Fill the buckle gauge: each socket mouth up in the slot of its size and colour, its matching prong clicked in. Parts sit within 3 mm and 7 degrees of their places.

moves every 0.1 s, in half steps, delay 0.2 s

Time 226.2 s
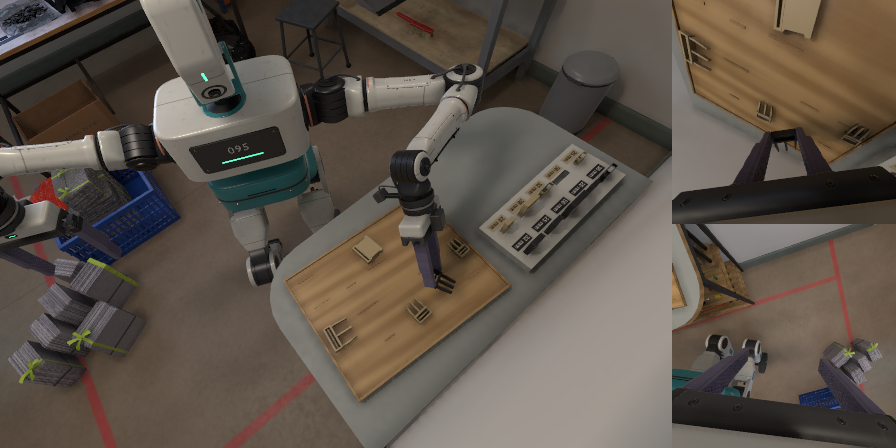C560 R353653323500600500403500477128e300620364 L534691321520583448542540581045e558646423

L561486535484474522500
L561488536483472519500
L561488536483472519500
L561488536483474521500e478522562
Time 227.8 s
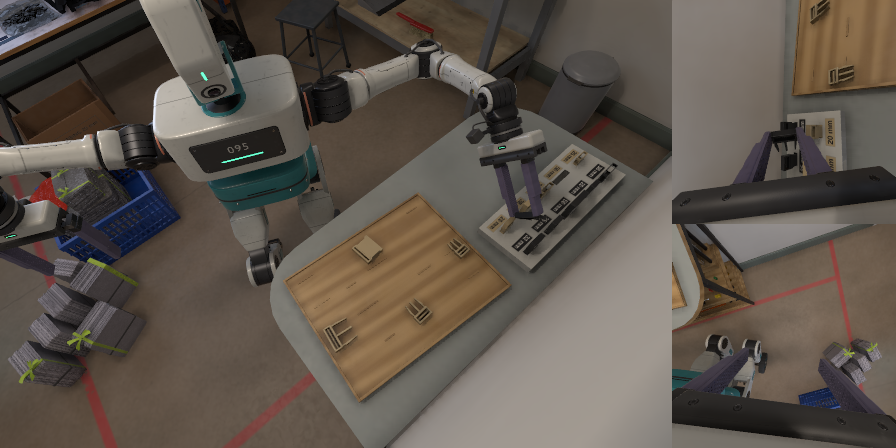C560 R353653323500600500403500477128e300619364 L588680352525564427445571543045e544661469

L561492536483474521500
L562492537483474521500e497512503
L562492537483472519500e497514501
L561492536483472519500
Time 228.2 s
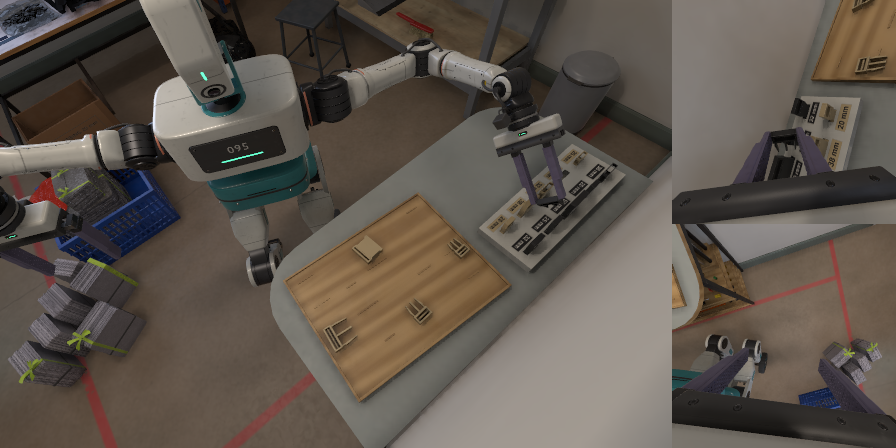C560 R353653323500600500403500477128e300620365 L603679361531558425425564519045e542662471

L561494535483472521500
L563496535484472522500
L561494535485474520500
L561494536483474519500e506504492
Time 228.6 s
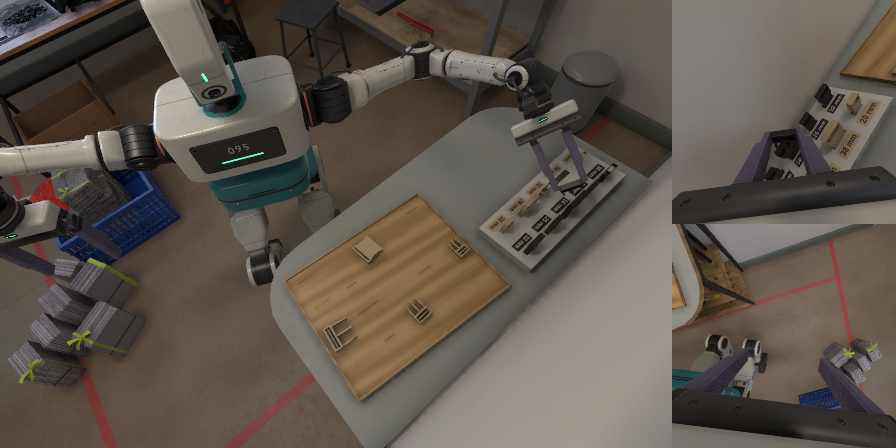C560 R353653323500600500403500477128e300620364 L617677369538554425415552495045e542664471

L562496537483472519500e507506490
L562498537483472519500
L561498536483472519500
L561500536483472521500
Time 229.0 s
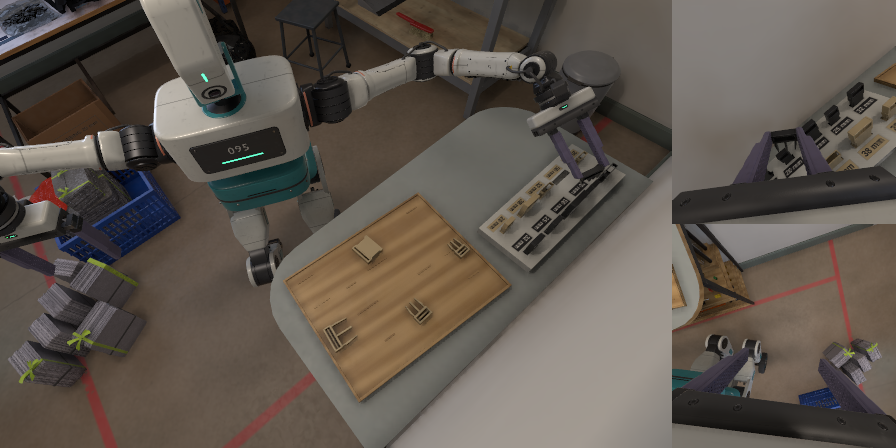C560 R353653323500600500403500477128e300620364 L630676377544552426411536472045e543664469

L561504536484472522500
L561506535485474520500
L552510531487476516500
L540514523488480512500e508502486
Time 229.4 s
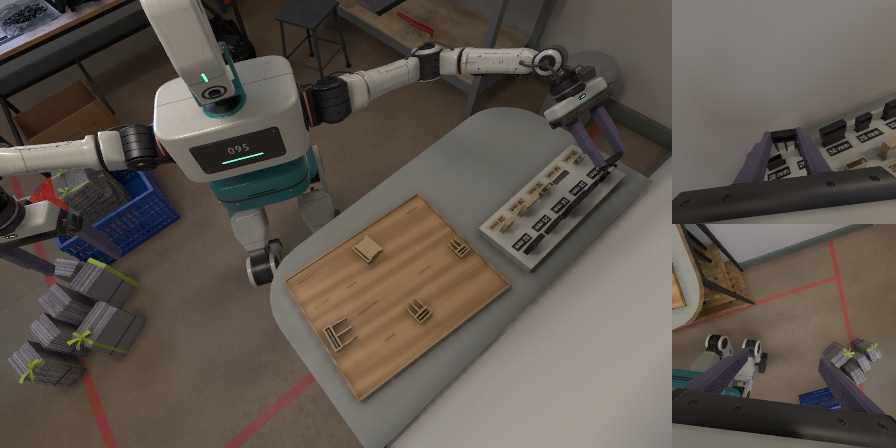C560 R353653323500600500403500477128e300620364 L642676384550550429414519453045e546663466

L526516515492486509500
L512516507495490507500
L505510504
hold
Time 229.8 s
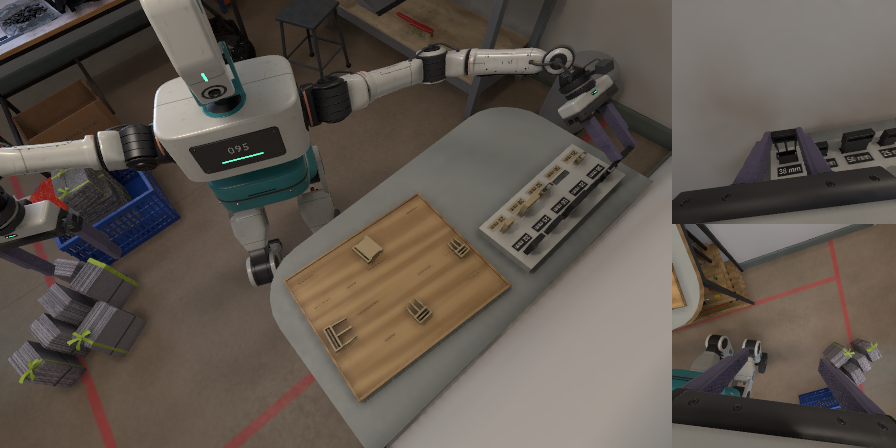C560 R353653323500600500403500477128e300620364 L652679390555550433421503438045e548662463

hold
hold
L498504499
L500508500498500499500
L499510502
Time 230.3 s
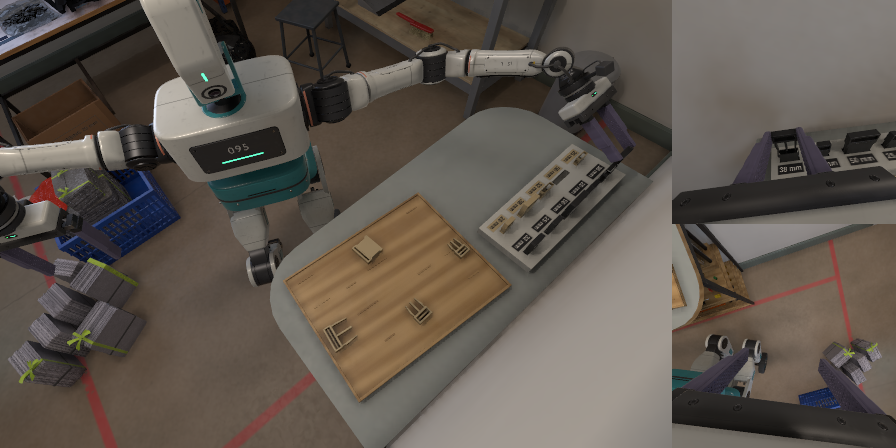C560 R353653323500600500403500477128e300620364 L654680390556550434423501436045e548662463

L499510502
L500510500
L500510500
L500510500
